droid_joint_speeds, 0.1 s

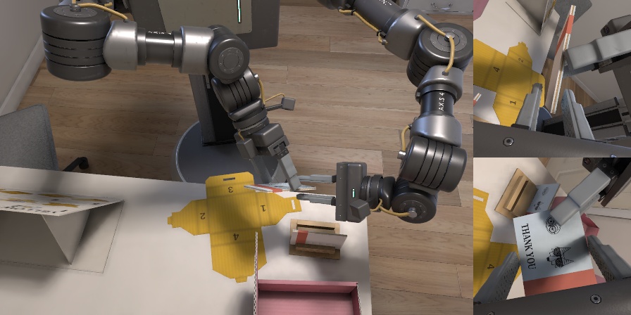R joints 113 -5 -104 103 -62 -25 -110, 552 113 215, 62 33 -71, 54 48 70, 87. L joints 91 32 -95 63 -68 70 -124, 568 162 201, -37 -85 -37, -83 12 55, 26. Torso joints 675. Base. Camera 902 29 905, -52 0 -86, 10 99 -5

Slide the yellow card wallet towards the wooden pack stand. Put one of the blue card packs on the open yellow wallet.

[0.00, 0.00, 0.00, 0.00, 0.00, 0.00, 0.00, 0.23, 0.03, 0.00, -0.06, -0.03, 0.00, 0.05, -0.02, 0.76, 0.000, 0.000, 0.000, 0.00]
